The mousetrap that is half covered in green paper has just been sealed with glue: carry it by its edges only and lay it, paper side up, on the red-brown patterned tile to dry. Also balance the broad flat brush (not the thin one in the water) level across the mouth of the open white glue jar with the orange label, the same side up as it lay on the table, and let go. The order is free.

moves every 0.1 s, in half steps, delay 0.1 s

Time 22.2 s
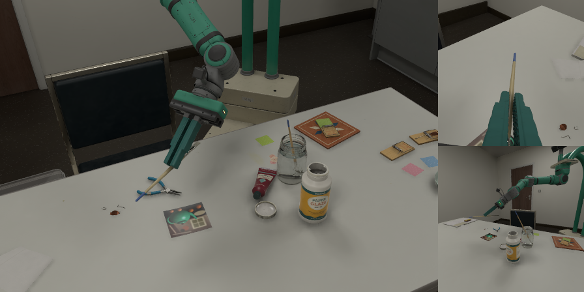C537 R473659449457558430415500552007e468587583

R598464456499490498500e582500480
R601468461497492499500e590502482
R603474472498496501500
R605478480
R607486490
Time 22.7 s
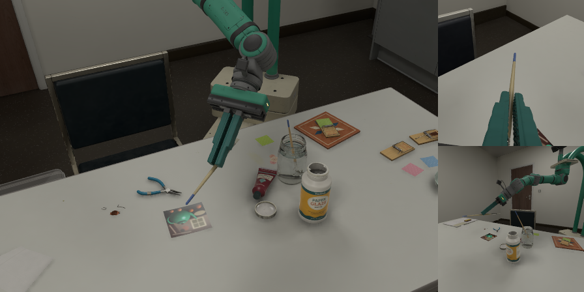C537 R500650438463557427411500545007e491587578

R607496502
R607504517
R604510528e559500504
R602518536e547498504
R598522541e543502504
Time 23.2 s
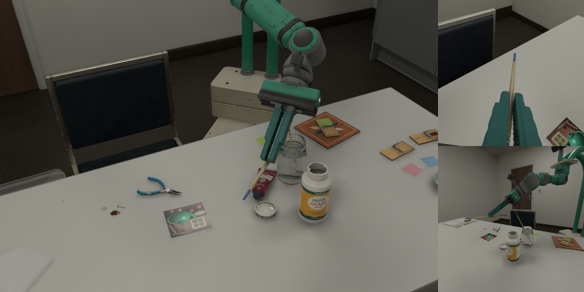C537 R528649440463557427411500545007e512589578

R589524541
R585524539
R570528534
R557534528
R534540517
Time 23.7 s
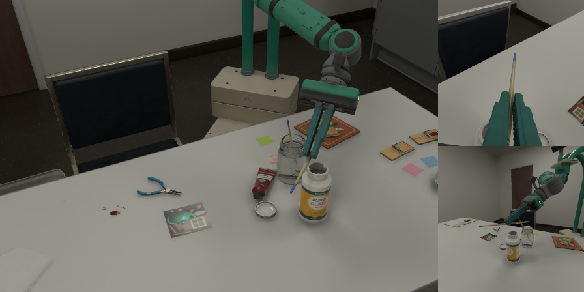C537 R550655450463557427411500545007e523592579

R517540508
R507534503
R503522501
R499510498
hold
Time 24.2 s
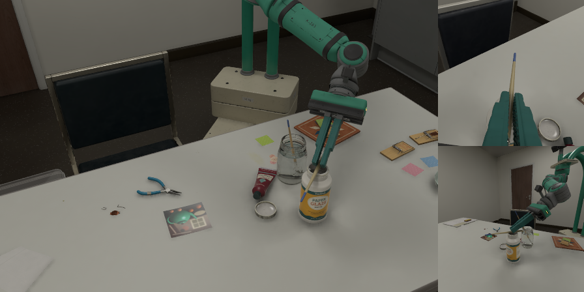C537 R556664453463557427411500546007e529598581

hold
hold
R500500500500500500519
hold
hold
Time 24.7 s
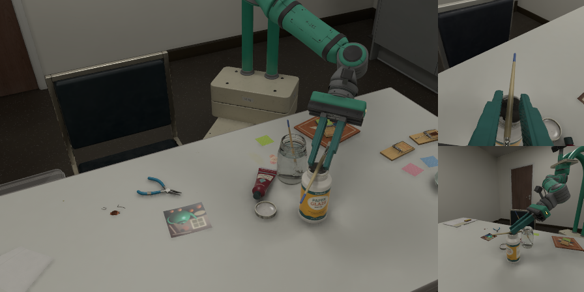C537 R556665453463557427411500545026e529598581

hold
R500496500
R501482502
R500466504500500500509
R508450516e468452487
R517442534500500500540
R531450561500500500540
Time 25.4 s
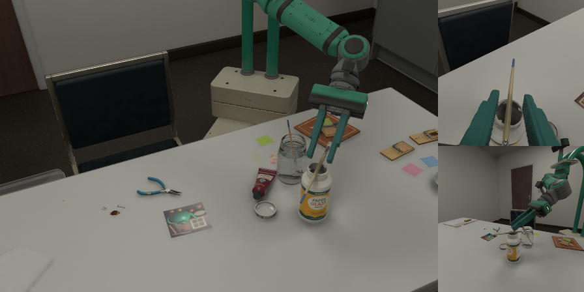C537 R557659454463557427411500545035e525593580

R537464578502500499540
R539474579502500499536e476460496
R534478566501502502523e492466498
R528486553e500478500
R520490540
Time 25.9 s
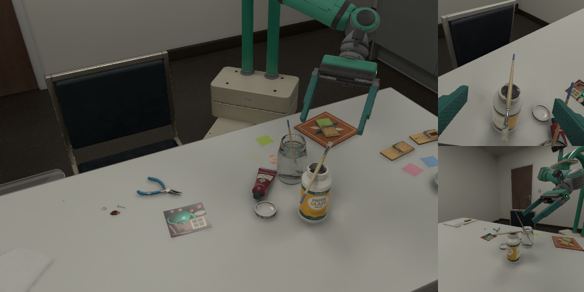C537 R566649472463557426411500545128e516581578

R511494521502500499500
hold
hold
hold
hold
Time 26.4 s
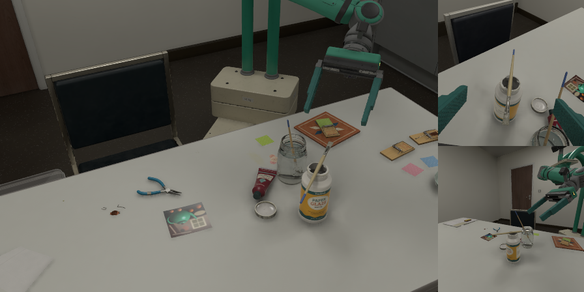C537 R568647477463557427411500545128e515579578

hold
hold
hold
hold
hold
